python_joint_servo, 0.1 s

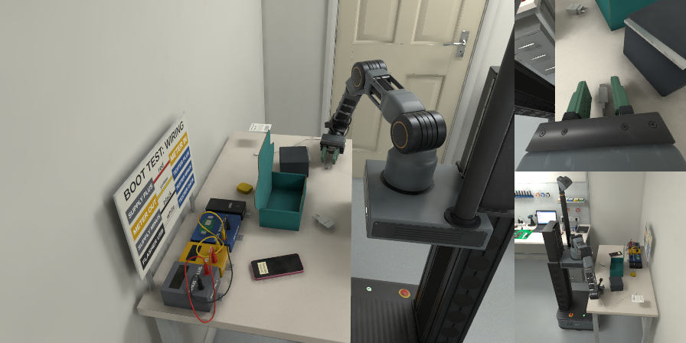R joints 65 72 79 32 91 17, 301 -289 856, 17 90 -40, 98 -19 -1, 34. Torso joints 583. Base. Camera 306 1020 1682, 18 -81 -56, -98 -19 -4
arm.servo_j([1.143, 1.263, 1.372, 0.557, 1.585, 0.290])
arm.gripper.move(0.034)
torso.move(0.583)
base.move(0.000, 0.000, 0.000)

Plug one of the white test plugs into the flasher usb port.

arm.servo_j([1.147, 1.258, 1.382, 0.564, 1.566, 0.295])
